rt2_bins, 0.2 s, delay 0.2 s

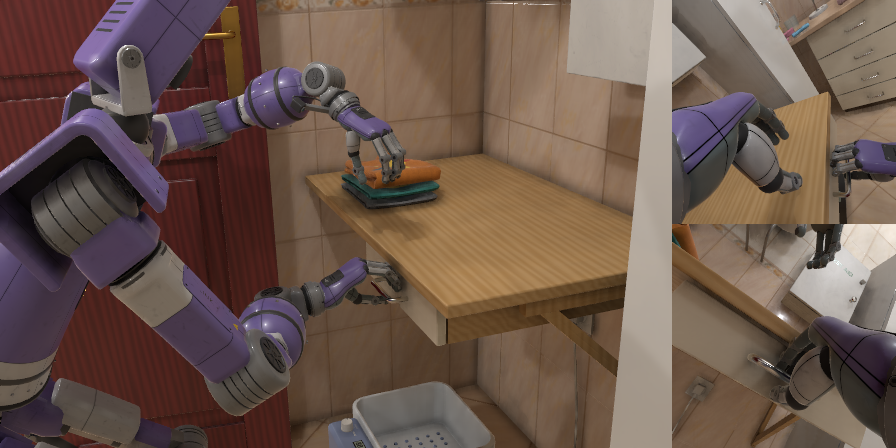R 549 148 709, 86 11 -50, 50 6 86, 19, tips 15 28 124, 22 62 125, 4 62 125, -13 63 122. L 547 212 917, 11 -17 -98, -56 81 -20, 49, tips 15 -15 124, 21 -79 125, 4 -79 125, -13 -79 122. Base. Camera 254 -1026 1268, 16 93 -33, 98 -19 -5

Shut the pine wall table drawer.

0 126 128 129 128 128 128 178 128 127 128 127 130 128 128 131 128 128 130 128 128 128 128 128 128 128 123 128 128 128 128 128 128 128 128 128 128 128 128 128 128 128
